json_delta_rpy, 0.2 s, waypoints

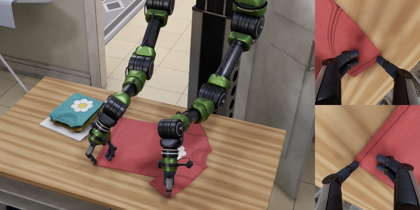R 801 -67 22, 0 0 -100, -87 48 0, 41, tips 0 -29 146, 12 29 146, -12 29 146. L 798 244 21, 0 0 -100, 87 48 0, 41, tips 0 30 146, 12 -28 147, -12 -28 147. Base. Camera 1895 840 1293, -70 -41 -58, -52 86 1

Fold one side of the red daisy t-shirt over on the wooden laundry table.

{"right": {"position": {"x": -0.5, "y": 0.5, "z": -6.2}, "rotation": {"roll": 0.1, "pitch": 0.0, "yaw": -0.1}, "grip": 0.33, "thumb": {"thumb_x": 0.0, "thumb_y": 0.1, "thumb_z": 0.0}, "index": {"index_x": 0.0, "index_y": 0.1, "index_z": 0.8}, "middle": {"middle_x": 0.0, "middle_y": 0.1, "middle_z": 0.8}}, "left": {"position": {"x": 0.6, "y": -0.1, "z": -5.2}, "grip": 0.33, "thumb": {"thumb_x": 0.0, "thumb_y": 0.3, "thumb_z": 0.0}, "index": {"index_x": 0.0, "index_y": -0.3, "index_z": 0.1}, "middle": {"middle_x": 0.0, "middle_y": -0.3, "middle_z": 0.1}}}
